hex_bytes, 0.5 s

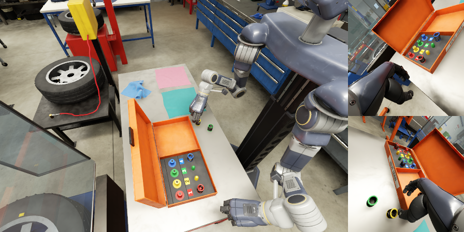R 135 713 573, 0 100 0, -51 0 -86, 46, tips 15 16 124, 24 77 126, 6 77 125, -10 40 66, -22 39 60. L 215 673 99, 0 100 0, 98 0 -17, 33, tips 15 -23 125, 23 -71 126, 7 -71 125, -10 -40 66, -22 -39 60. Base. Camera 817, -1 77 63, 100 1 0

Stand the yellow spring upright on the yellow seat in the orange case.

7E66CA9CC8008008008648008008008008008008008008008008008008008008008047FE7FE800800800A86800800800800800800800800800800800800800800800800800800
